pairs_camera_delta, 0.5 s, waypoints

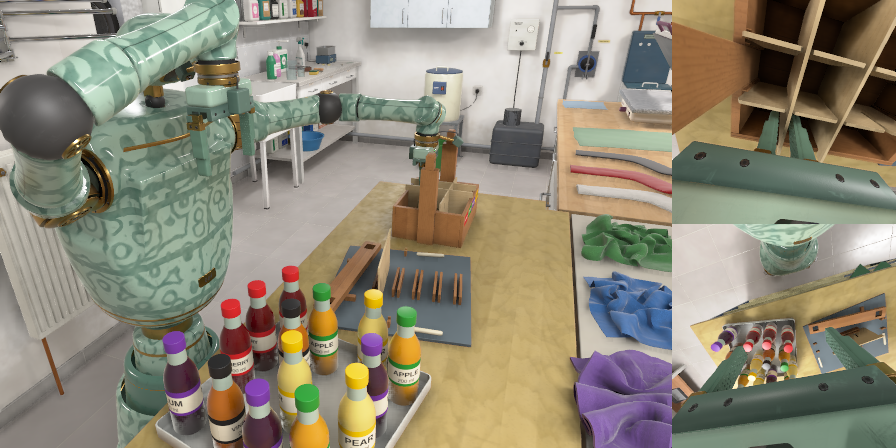R -180 -110 799, 2 91 42, 42 -39 82, 110. L 255 -113 1396, 2 91 42, -40 39 -83, 16. Base. Camera 1440, -2 -91 -42

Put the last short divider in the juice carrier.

R: position x=+0 y=+0 z=+0 | L: position x=-9 y=-58 z=-37 rotation rx=+0.1 ry=+7.8 rz=+3.6
